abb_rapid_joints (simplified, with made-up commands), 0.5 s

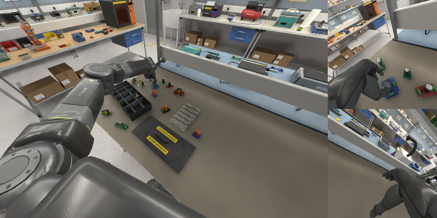R joints 138 84 -108 121 -104 95 -119, 382 -417 1175, 0 0 -100, 88 -48 0, 96, tips 15 -12 123, 21 106 124, 4 106 125, -13 107 122, -28 104 102. L joints 85 34 -104 47 61 -50 88, 703 393 922, 22 -14 -97, -62 -79 -2, 23, tips 15 -20 124, 15 -73 125, 7 -43 74, -10 -40 66, -21 -39 60. Torso joints 335. Base. Head 23 49. Camera 70 30 1423, 59 26 -76, 40 -92 -1
T_ROB_R: MoveAbsJ [138.3,83.7,-108.5,120.9,-104.4,95.1,-119.5], v10, fine, tool0;
T_ROB_R: g_MoveTo 96.0;
T_ROB_R: Set_thumb [15.0,-12.0,123.1];
T_ROB_R: Set_index [21.1,105.7,124.2];
T_ROB_R: Set_middle [4.0,106.3,125.3];
T_ROB_R: Set_ring [-12.5,106.7,121.6];
T_ROB_R: Set_little [-28.1,104.4,102.2];
T_ROB_L: MoveAbsJ [85.0,34.2,-103.5,47.0,60.6,-49.9,87.5], v10, fine, tool0;
T_ROB_L: g_MoveTo 23.3;
T_ROB_L: Set_thumb [14.9,-20.0,124.5];
T_ROB_L: Set_index [15.1,-73.3,125.3];
T_ROB_L: Set_middle [6.5,-43.2,74.0];
T_ROB_L: Set_ring [-9.8,-39.9,66.2];
T_ROB_L: Set_little [-21.2,-38.8,59.7];
Set_torso [335.1];
Set_base [0.0,0.0,0.0];
Set_head [23.5,49.0];

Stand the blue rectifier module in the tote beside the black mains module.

T_ROB_L: MoveAbsJ [82.4,32.8,-103.1,44.1,59.9,-47.8,87.6], v50, fine, tool0;
T_ROB_L: g_MoveTo 16.9;
T_ROB_L: Set_thumb [14.9,-25.0,124.5];
T_ROB_L: Set_index [15.1,-68.3,125.3];
T_ROB_L: Set_middle [6.6,-43.5,73.6];
T_ROB_L: Set_ring [-9.9,-39.9,66.2];
T_ROB_L: Set_little [-20.9,-38.7,59.8];
Set_base [0.0,0.2,0.0];
